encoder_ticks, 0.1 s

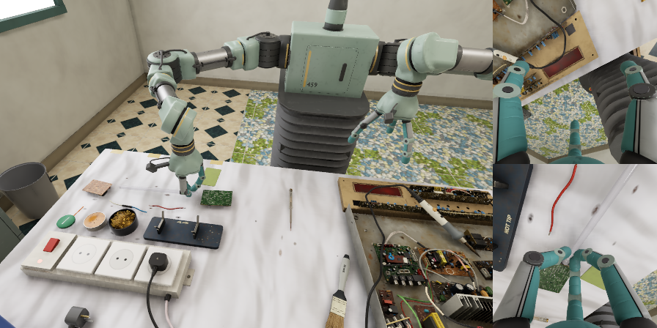R joints 87 60 -93 93 -123 102 0, 500 -392 29, -1 0 -100, -100 -2 1, 2, tips 0 -15 146, 4 4 146, -6 3 145. L joints 108 38 -88 124 -108 113 -40, 379 141 184, 0 0 -100, 0 -100 0, 142, tips 0 82 147, 71 -41 147, -71 -41 147. Torso joints 201. Camera 1035 -167 601, -76 -8 -64, -13 99 3
3040,2730,992,3104,644,3214,2046,2,0,-15,146,4,4,146,-6,3,145,3276,2479,1042,3463,816,3332,1594,142,0,82,147,71,-41,147,-71,-41,147,201

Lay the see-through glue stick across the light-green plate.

3057,2734,1002,3206,633,3253,2130,14,0,5,135,-18,-11,126,17,-10,126,3276,2479,1042,3463,816,3332,1595,142,0,82,147,71,-41,147,-71,-41,147,201
